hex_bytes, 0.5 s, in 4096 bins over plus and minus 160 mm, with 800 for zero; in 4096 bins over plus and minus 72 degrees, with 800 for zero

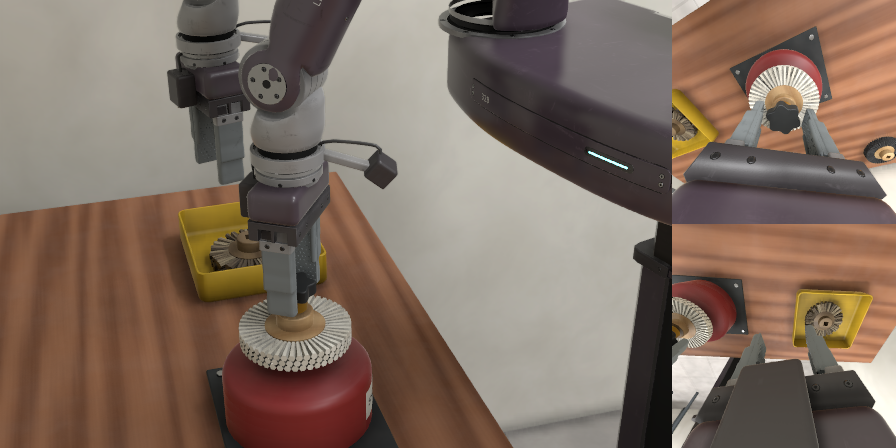R -145 463 1046, 0 100 0, -48 0 87, 58. L -52 510 844, 0 100 1, -32 1 -95, 55. Base. Camera 674, -1 46 89, 100 2 0

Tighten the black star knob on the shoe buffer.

80080080080080080060C8028007FE7F47FF19E6B1800800800
